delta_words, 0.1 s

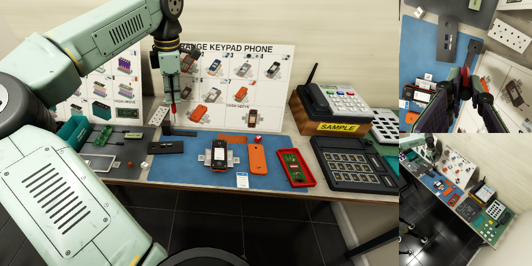R -82 343 498, -1 100 0, -20 0 98, 13. Base. Head 4 45. Camera 1319, 0 71 70, 100 0 0

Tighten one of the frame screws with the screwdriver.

R right 24 near 11 ccw 27 tipright 1 close 13 B500500500
